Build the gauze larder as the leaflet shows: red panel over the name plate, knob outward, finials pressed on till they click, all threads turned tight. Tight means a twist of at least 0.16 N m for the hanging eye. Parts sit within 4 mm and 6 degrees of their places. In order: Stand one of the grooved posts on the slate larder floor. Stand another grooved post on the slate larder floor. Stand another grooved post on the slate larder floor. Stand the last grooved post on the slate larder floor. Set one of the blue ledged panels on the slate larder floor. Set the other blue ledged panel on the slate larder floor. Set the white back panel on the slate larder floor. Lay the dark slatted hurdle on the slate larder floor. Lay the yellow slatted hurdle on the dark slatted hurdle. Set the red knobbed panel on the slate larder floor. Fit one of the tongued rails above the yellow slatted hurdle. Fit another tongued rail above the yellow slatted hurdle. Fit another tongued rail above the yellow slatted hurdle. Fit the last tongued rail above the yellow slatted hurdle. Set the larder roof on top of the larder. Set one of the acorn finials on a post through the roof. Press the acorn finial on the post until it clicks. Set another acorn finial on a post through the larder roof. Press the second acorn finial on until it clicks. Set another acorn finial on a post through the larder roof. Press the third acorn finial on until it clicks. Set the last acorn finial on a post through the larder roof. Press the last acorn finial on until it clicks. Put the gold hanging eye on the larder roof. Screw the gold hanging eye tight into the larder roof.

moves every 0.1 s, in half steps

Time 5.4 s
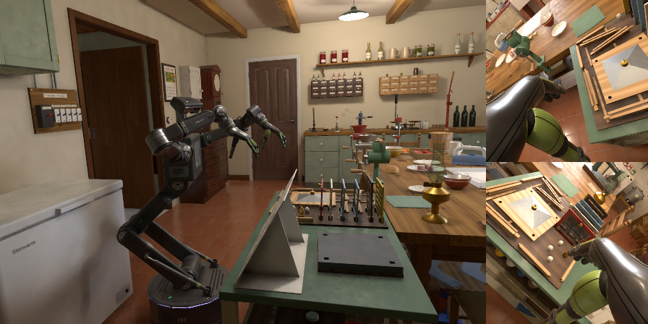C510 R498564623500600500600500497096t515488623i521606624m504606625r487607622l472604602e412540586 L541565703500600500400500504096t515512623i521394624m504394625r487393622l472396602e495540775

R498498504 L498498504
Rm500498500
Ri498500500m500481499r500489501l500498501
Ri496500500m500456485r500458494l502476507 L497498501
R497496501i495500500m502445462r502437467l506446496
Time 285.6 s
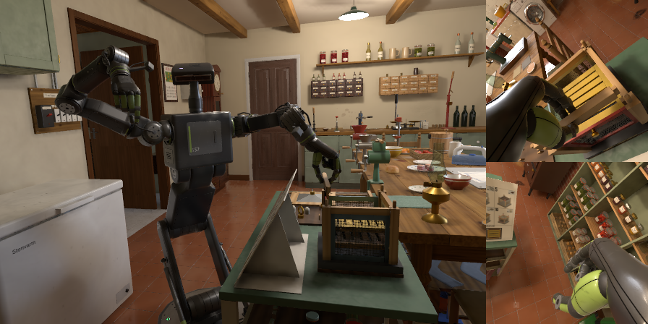C510 R416514504500600500552500414022t515521624i515572625m506543574r490540566l479539560e342494559 L564570509501600505403500522011t515466624i524439625m506441625r490459561l478460555e547520590

hold
hold
L501498503
L501500503500502500500
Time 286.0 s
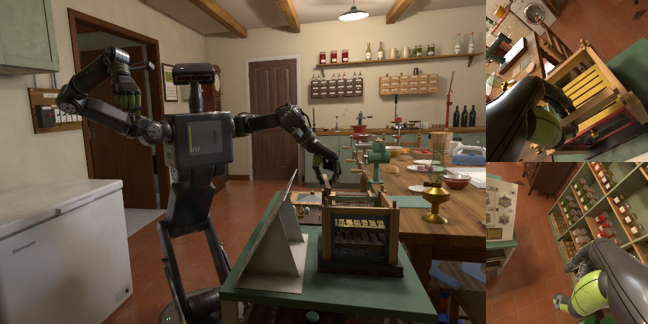C510 R416514504500600500552500414022t515521624i515572625m506543574r490540566l479539560e342495559 L564571509502600504403500522011t515466624i524439625m506441625r490459561l478460555e548521590

L502508505500508500500
L502514510500512500500
L502520510
L501522507
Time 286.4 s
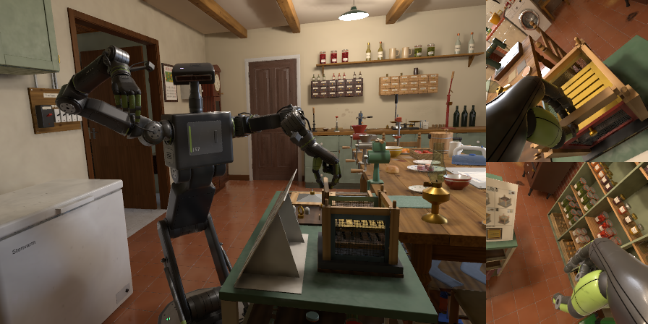C510 R416514504500600500552500414022t515521624i515572625m506543574r490540566l479539560e342494559 L565574509502600504404501528011t515466624i524439625m506441625r490459561l478460555e550522592

L500522504
L501518503500502500500
L501510503
hold
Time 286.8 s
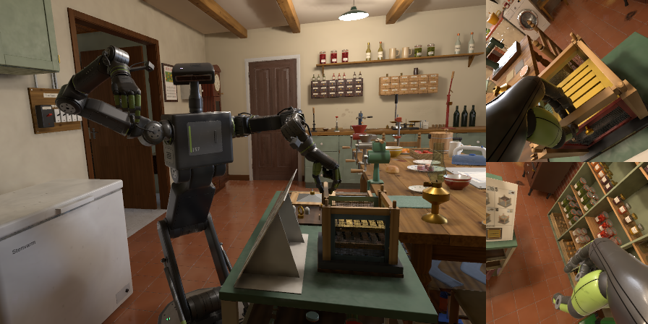C510 R416514504500600500552500414022t515521624i515572625m506543574r490540566l479539560e342495559 L564578510502600505404500529011t515466624i524439625m506441625r490459561l478460555e551524592

hold
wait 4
L502498505
hold
hold
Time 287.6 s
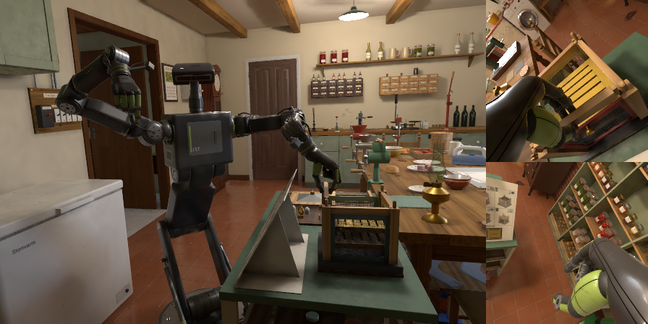C510 R416514504500600500552500414022t515521624i515572625m506543574r490540566l479539560e342495559 L565578510502600505404500529011t515466624i524439625m506441625r490459561l478460555e551524592

hold
L499502502500498500500
L499506502
L500508500
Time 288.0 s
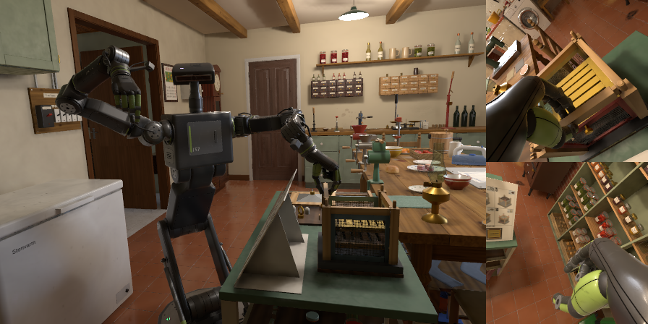C510 R416514504500600500552500414022t515521624i515572625m506543574r490540566l479539560e342495559 L565579510502600505404501528011t515466624i524439625m506441625r490459561l478460555e551525592

L500508500
hold
hold
L501498503
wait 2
